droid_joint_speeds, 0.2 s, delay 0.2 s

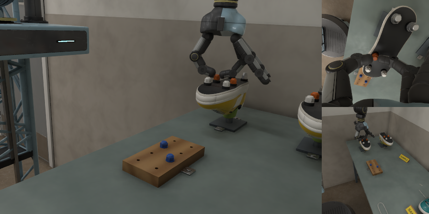R joints -40 30 -6 113 5 36 16, 547 347 953, 0 0 -100, 96 27 1, 10, tips 0 -18 158, 30 125 157, 0 15 160, -30 122 160. Torso joints 525. Camera 819 -349 1083, -52 80 -30, 83 55 6

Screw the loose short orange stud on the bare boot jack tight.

[-0.33, 0.03, -0.43, -0.01, 0.40, 0.08, 1.46, 1.00, 0.000, -0.002, -0.007, 0.000, -0.029, 0.021, 0.000, -0.010, -0.012, 0.000, -0.023, 0.022, 0.000]
